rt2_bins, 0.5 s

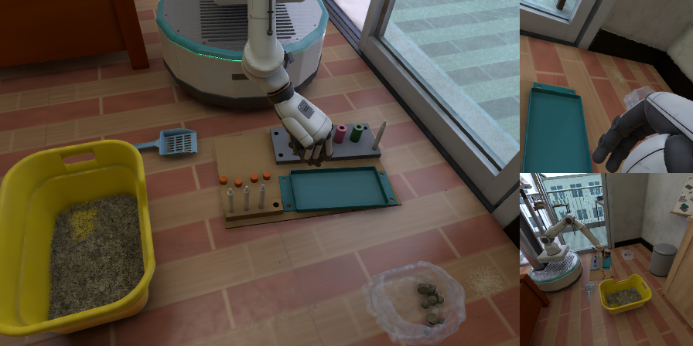R 677 97 187, -1 0 -100, 61 80 0, 26, tips 21 43 177, 34 90 178, 9 90 178, -14 57 94, -30 55 85. Base. Camera 1289 -137 895, -61 11 -78, 14 99 4

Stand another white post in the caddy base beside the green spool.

0 164 47 126 129 128 120 206 128 128 128 128 128 128 128 128 128 128 128 128 128 128 128 128 128 128
